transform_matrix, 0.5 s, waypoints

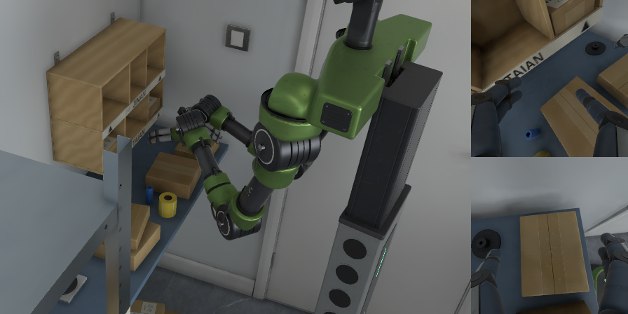R 630 -334 91, 9 -53 -85, -98 -18 1, 126, tips 0 -84 140, 12 83 142, -12 83 142. L 629 -106 182, 78 -9 -62, -38 -85 -36, 83, tips 0 50 145, 12 -50 147, -12 -50 147. Base. Camera -300 1294 1320, 35 -74 -57, -86 -49 11
right matrix: 0.156 -0.984 0.087 0.630 -0.832 -0.179 -0.526 -0.334 0.533 0.010 -0.846 0.091; gripper: 0.126; thumb: 0.000 -0.084 0.140; index: 0.012 0.083 0.142; middle: -0.012 0.083 0.142
left matrix: 0.493 -0.380 0.782 0.629 -0.518 -0.851 -0.087 -0.106 0.699 -0.363 -0.617 0.182; gripper: 0.083; thumb: 0.000 0.050 0.145; index: 0.012 -0.050 0.147; middle: -0.012 -0.050 0.147
base: 0.000 0.000 0.000

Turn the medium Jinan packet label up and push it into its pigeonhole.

right matrix: 0.156 -0.984 0.090 0.630 -0.832 -0.180 -0.525 -0.334 0.533 0.008 -0.846 0.091; index: 0.012 0.083 0.141
left matrix: 0.512 -0.391 0.765 0.625 -0.480 -0.869 -0.123 -0.102 0.713 -0.304 -0.632 0.184; gripper: 0.084
